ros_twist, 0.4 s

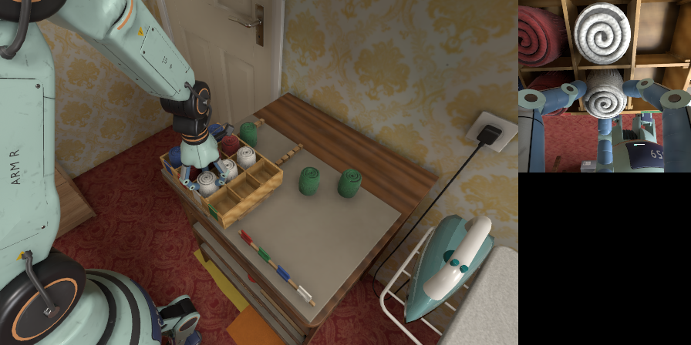R 308 184 101, 0 0 -100, -37 -93 0, 47, tips 0 -32 146, 27 16 146, -27 16 146. Base. Camera 169 -284 684, 35 54 -77, 83 -56 -1

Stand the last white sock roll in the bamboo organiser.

twist: {linear: {x: 0.001, y: 0.001, z: -0.010}, angular: {x: 0.00, y: 0.00, z: 0.00}}
gripper: {position: 0.053}
thumb: {thumb_x: 0.000, thumb_y: -0.041, thumb_z: 0.011}
index: {index_x: 0.044, index_y: 0.030, index_z: 0.016}
middle: {middle_x: -0.050, middle_y: 0.026, middle_z: 0.018}
cmd_vel: {linear: {x: 0.000, y: 0.000}, angular: {z: 0.000}}
